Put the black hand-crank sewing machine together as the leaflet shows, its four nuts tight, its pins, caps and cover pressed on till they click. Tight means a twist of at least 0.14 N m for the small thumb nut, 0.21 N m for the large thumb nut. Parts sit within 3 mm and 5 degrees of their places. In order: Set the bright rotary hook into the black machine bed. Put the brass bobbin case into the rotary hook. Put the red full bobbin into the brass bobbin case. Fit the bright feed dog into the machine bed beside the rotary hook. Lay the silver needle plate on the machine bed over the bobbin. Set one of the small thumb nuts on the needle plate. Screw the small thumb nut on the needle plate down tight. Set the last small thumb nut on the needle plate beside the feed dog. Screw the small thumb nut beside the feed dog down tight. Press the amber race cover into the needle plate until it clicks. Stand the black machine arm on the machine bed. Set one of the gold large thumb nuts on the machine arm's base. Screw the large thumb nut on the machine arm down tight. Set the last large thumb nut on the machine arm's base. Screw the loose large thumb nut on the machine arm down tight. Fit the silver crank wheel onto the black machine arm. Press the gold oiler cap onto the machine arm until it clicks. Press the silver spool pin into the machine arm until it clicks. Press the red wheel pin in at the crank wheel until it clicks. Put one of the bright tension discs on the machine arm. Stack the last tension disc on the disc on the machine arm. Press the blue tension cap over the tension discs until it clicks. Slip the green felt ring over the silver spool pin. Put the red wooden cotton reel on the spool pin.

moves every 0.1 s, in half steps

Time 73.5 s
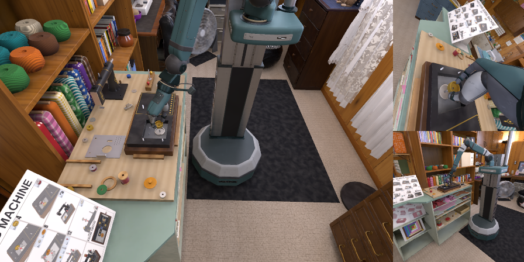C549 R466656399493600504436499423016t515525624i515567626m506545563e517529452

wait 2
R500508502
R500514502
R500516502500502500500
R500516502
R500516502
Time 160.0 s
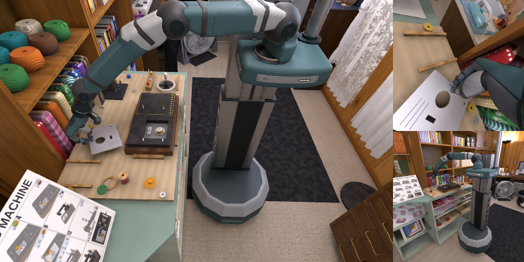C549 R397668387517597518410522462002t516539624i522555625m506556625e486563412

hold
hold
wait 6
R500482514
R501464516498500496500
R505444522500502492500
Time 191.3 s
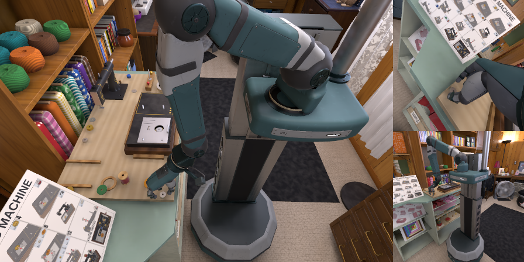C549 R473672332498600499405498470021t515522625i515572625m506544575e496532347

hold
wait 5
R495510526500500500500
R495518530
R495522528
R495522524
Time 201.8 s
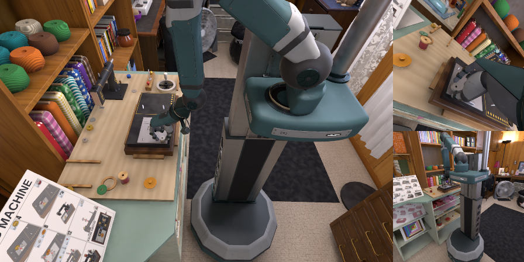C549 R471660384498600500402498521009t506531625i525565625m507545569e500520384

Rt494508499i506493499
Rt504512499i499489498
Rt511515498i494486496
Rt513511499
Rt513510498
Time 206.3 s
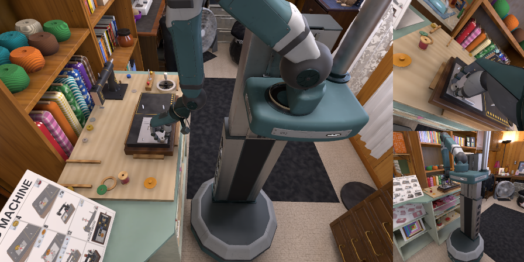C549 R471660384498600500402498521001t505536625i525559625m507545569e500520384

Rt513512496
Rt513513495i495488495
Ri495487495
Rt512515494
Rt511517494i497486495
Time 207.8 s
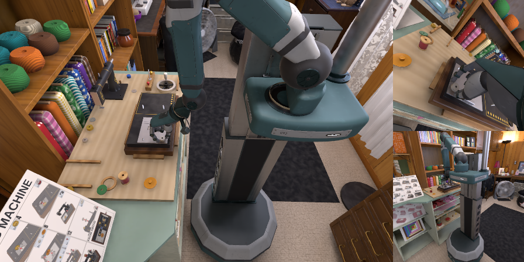C549 R471660384498600500402498521003t502535624i529562625m507545569e500520384

Rt509514498i494486496
Rt512515497i493485495
Rt513510498i495490497
Ri495490497
Rt513511497i495490496
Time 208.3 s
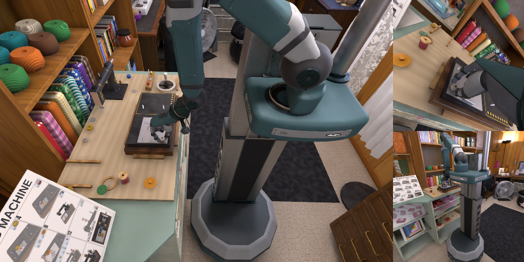C549 R471660384498600500402498521001t506536625i525560625m507545569e500520384

Rt513512496i495489495
Rt513514495i495488495
Ri495487495
Rt512516494
hold
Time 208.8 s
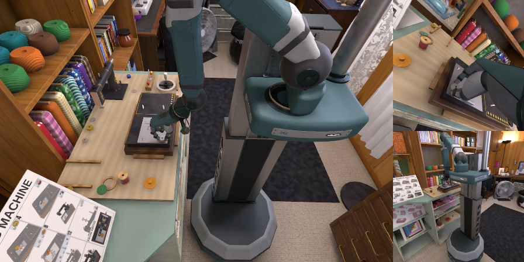C549 R470660384498600500402498521006t514533625i517563625m507545569e500520384

Ri500485495
Rt502499499i498502500
Rt501496500i498505500
hold
Rt495498500i504502500
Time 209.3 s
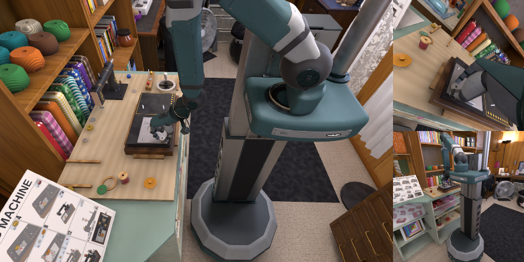C549 R471660384498600500402498521011t517530625i515567625m507545569e500520384

Rt489501500i510499500
Rt485505500i513495500
Rt489507499i511494499
Rt497510499i503491499
Rt507513498i497488497
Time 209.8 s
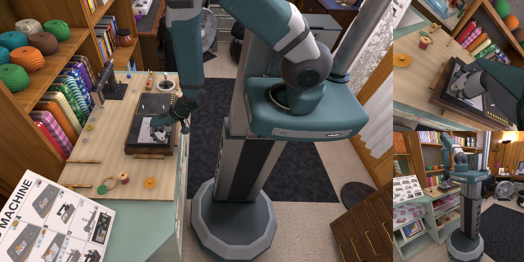C549 R471660384498600500402498521001t502537624i528560625m507545569e500520384

Rt511515498i493485496
Rt513510499i494489497
Rt513510498i495490496
Rt513511497
Rt513512496i496489495
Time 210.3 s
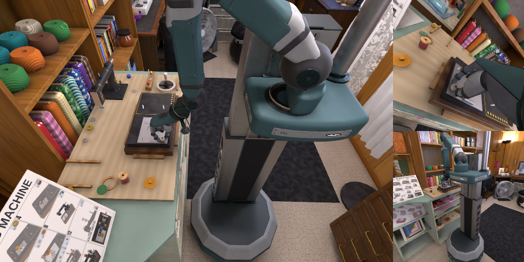C549 R471660384498600500402498521002t506536625i525560625m507545569e500520384

Rt513513495i495488495
Rt513514495i495487495
Rt512515494i495486494
Rt510517494i497486495
Rt509518494
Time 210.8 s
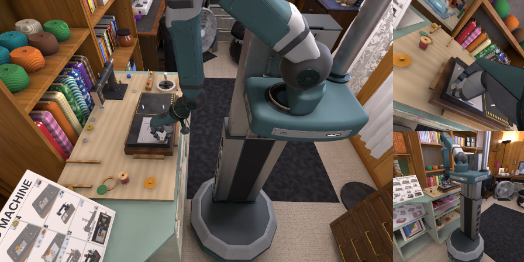C549 R470660384498600500402498521006t515533625i516563625m507545569e500520384

Rt503500500i499501500
Rt502497500i499504500
Rt501496500i499505500
Rt497497499i502503499
R505504522t491500499i508500499
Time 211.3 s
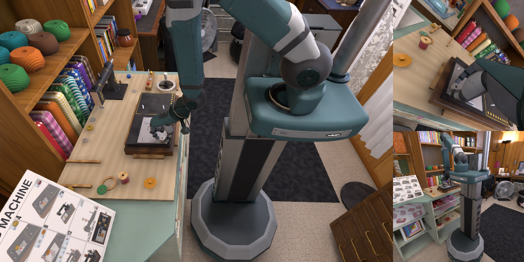C549 R471660384498600500402498521012t515529624i516568625m507545569e500520384

Rt486504500i512496500
Rt486506500i512494500
Rt493508500i506492500
Rt503512499i499489498
Rt511515497i494486496
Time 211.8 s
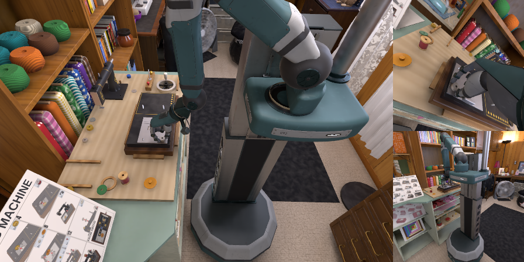C549 R471660384498600500402498521000t503538624i528559625m507545569e500521384

Rt514511498
hold
Ri495489496
Rt513511497i495489496
Rt513512496i494488495
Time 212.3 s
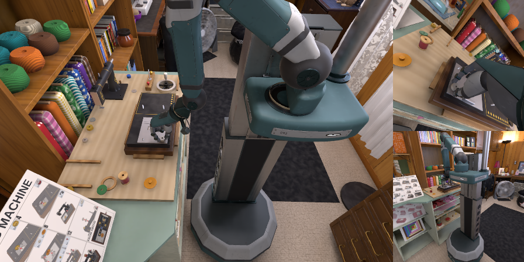C549 R471660384498600500402498521002t506536625i524560625m507545569e500521384

Rt513513495i495488495
Rt513515494i495487494
Ri496486495
Rt510517494i498485495
Rt504500499i498500500
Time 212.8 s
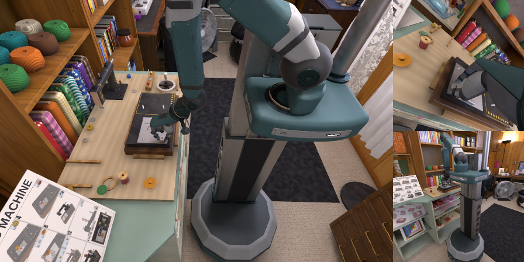C549 R471660384498600500402498521006t516534625i515564625m507545569e500521384

Rt502498500i500502500
Rt501496500i500504500
Rt499497500
Rt493498500i505501500
Rt487502500i511498500
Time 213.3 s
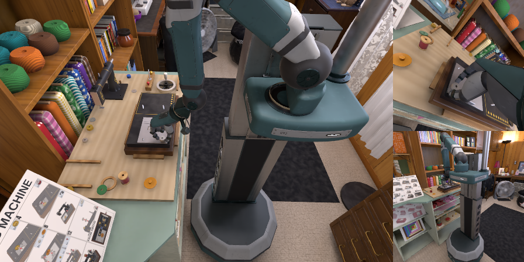C549 R471660384498600500402498521012t513529625i518567625m507545569e500521384

Rt485506500i513495500
Rt490508499i509493499
Rt500510499i502490498
Rt508514498i495487497
Rt512515497i494485495
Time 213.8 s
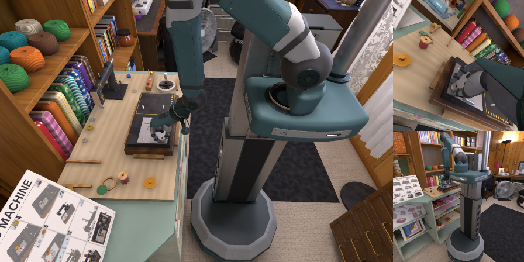C549 R471660384498600500402498521000t503538624i527559625m507545569e500521384

Rt513510499i495490497
Rt513510498i495490496
Rt513511497
Rt513512496i495489495
Rt513513495i495488495
Ri495487495
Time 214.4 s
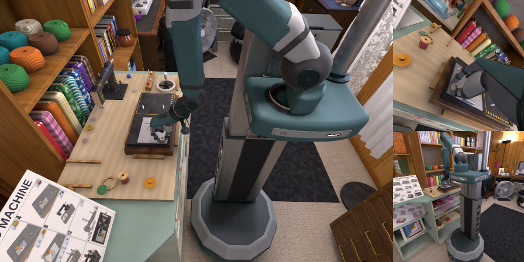C549 R471660384498600500402498521003t508535625i523561625m507545569e500521384

Rt512515494i495486495
hold
Rt509517494
Rt503499500i498501500
Rt502496500i499504500
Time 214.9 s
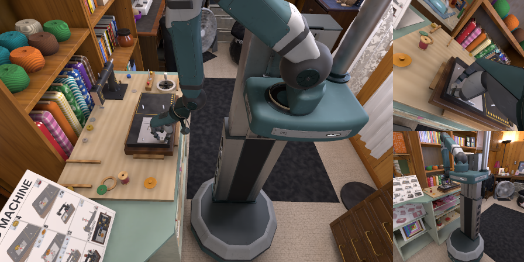C549 R471660384498600500402498521006t516533625i515564626m507545569e500521384

Ri499505500
Rt496497499i504503499
Rt489501499i509500499
Rt485504500i513495500
Rt487506500i511494500
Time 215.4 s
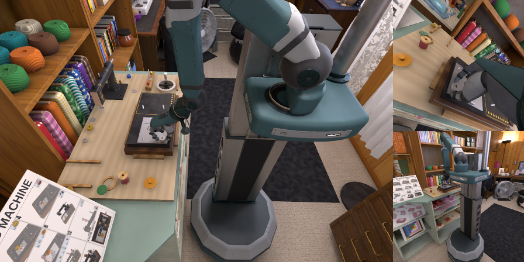C549 R471660384498600500402498521011t510530624i521567625m507545569e500521384

Rt496509500i505492500
Rt505513499i497488498
Rt511516498i493485496
Rt513510498i494489496
Rt513510498
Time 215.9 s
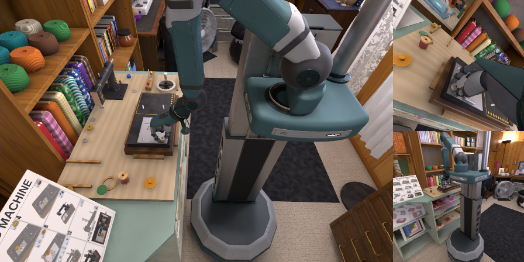C549 R471660384498600500402498521000t504538625i525559625m507545569e500521384

Rt513510497
Rt513512496i496489495
Ri495488495
Rt512514495i494488495
Rt512515495
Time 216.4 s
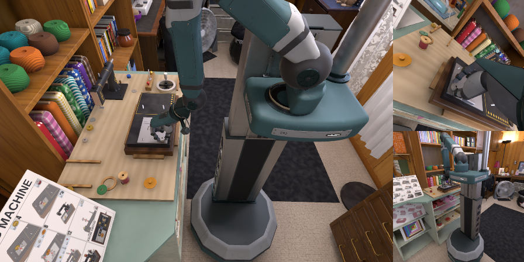C549 R471660384498600500402498521004t509534625i521562625m507545569e500521384

Rt512516494i497486495
Ri499485495
Rt504500499i497501500
Rt503497500i498503500
Rt502496500i499504500
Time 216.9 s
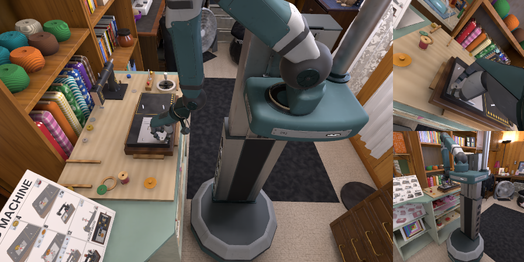C549 R471660384498600500402498521007t516532625i516564626m507545569e500521384

Rt498497499i501503499
Rt492499499i507501499
Rt486503500i511497500
Rt486506500i513494500
Rt492508500i508493500
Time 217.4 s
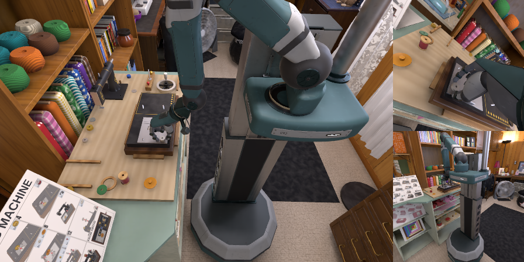C549 R471660384498600500402498521009t505532624i526565625m507545569e500521384

Rt501511499i500490498
Rt509514498i494486496
Rt512515497i493485495
Rt513510499i495490497
Rt513510498i495490496
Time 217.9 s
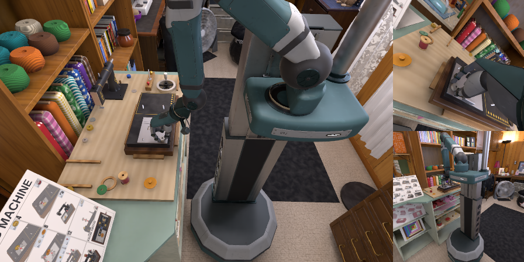C549 R471660384498600500402498521000t504537624i526559625m507545569e500521384

Rt513511497
Rt513512496i495489495
Rt513513495i495488495
Rt513514495i495487495
Rt512516494i496486495
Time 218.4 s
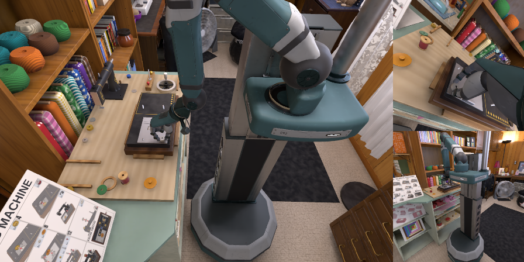C549 R471660384498600500402498521005t511534625i520562625m507545569e500521384

hold
hold
Rt502499499i499502500
Rt501496500i499505500
Rt499496500
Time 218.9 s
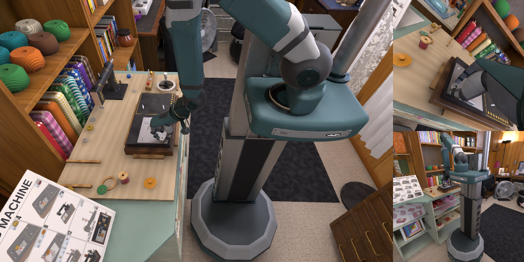C549 R471660384498600500402498521009t517532624i515566625m507545569e500521384

Rt494497500i504502500
Rt488501500i510498500
Rt486505500i514495500
Rt489507499i510493499
Rt498510499i503491498
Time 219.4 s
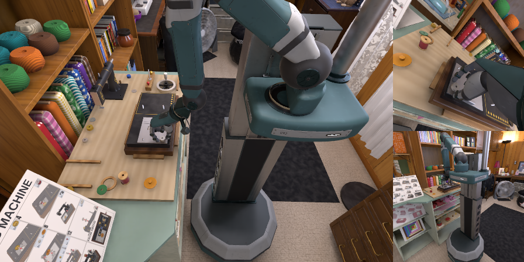C549 R471660384498600500402498521006t503533625i528564625m507545569e500521384

Rt507513498i496487497
Rt512515498i494485496
Rt513510499i494489497
Rt513510498
hold
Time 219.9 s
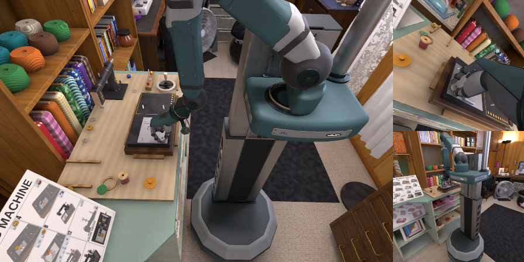C549 R471660384498600500402498521001t505537625i525559625m507545569e500521384

Rt512512496i495489495
Rt513513495
Rt513514494i495488494
Rt512515494i496486494
Rt511516494i497485495
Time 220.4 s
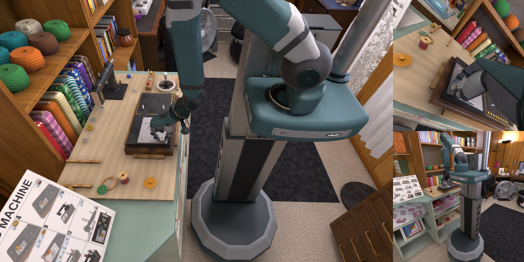C549 R471660384498600500402498521005t512534624i519563625m507545569e500521384

hold
Rt503500500i498501500
Rt501497500i498503500
Rt501495500i499504500
Rt497497499i502503499
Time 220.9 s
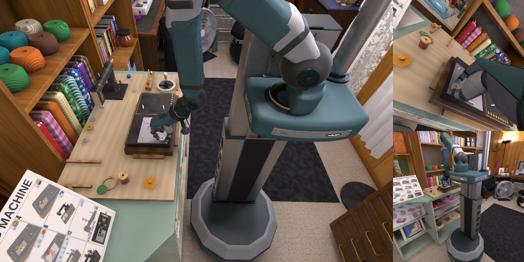C549 R471660384498600500402498521010t517531625i515566626m507545569e500521384

Rt491499500i508500500
Rt486504500i512496500
Rt486506500i512494500
Rt494509499i506492499
Rt504512499i499489498
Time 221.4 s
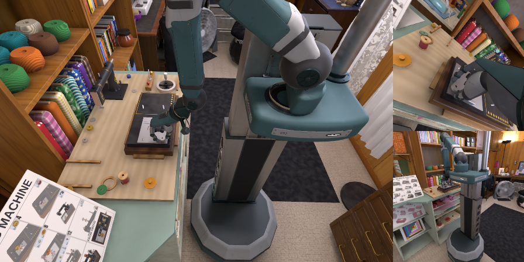C549 R471660384498600500402498521004t501534624i529562625m507545569e500521384

Rt511515498i494486496
Rt514511499
Ri495490496
Rt512510497i495489496
Rt512511496
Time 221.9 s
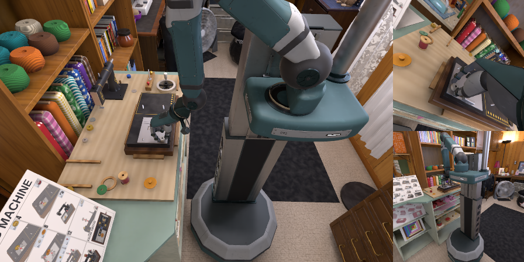C549 R471660384498600500402498521000t506537625i526559625m507545569e500521384

Rt512512495i494488495
Rt513514495
Ri495487495
Rt512516494i497486494
Ri498485495
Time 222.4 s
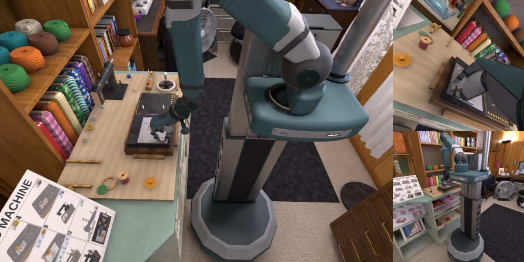C549 R471660384498600500402498521005t511534625i519562626m507545569e500521384

Rt505500500i497500500
Rt503498500i498502500
Rt502496500i499504500
Rt499497499i500503499
Rt493498499i506501499
